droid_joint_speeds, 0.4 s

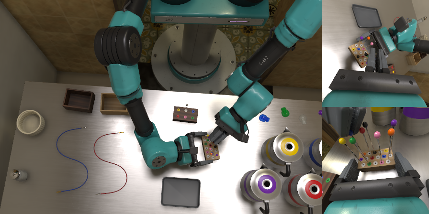R joints 5 64 87 -126 -64 -145, 691 -21 33, -18 92 -34, 98 19 0, 90. L joints -16 44 117 -27 -25 -161, 668 3 119, 57 -60 -56, -47 -80 38, 6. Camera 877 -163 1230, -27 -2 -96, -4 100 -1

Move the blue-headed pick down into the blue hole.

[0.00, 0.00, 0.00, 0.00, 0.00, 0.00, 0.13, -0.03, -0.07, -0.01, -0.03, 0.07, 0.07, 0.95]
